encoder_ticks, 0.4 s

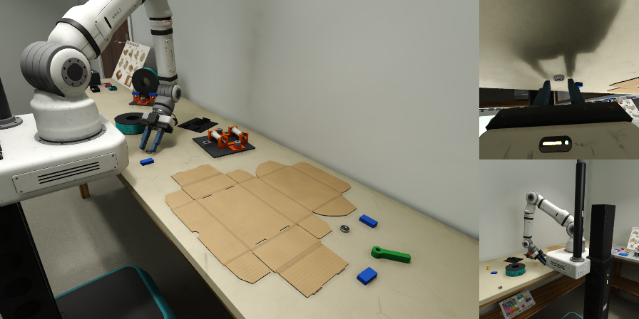R joints -26 51 123 -6 51 -1, 294 94 841, -60 -38 -71, 53 -85 0, 35. Torso joints 571. Base. Camera -55 -822 1294, 57 68 -46, 78 -62 5
1754,2629,3452,1983,2624,2040,35,571,0,0,2048

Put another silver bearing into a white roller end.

1754,2637,3448,1982,2619,2041,35,571,0,0,2048
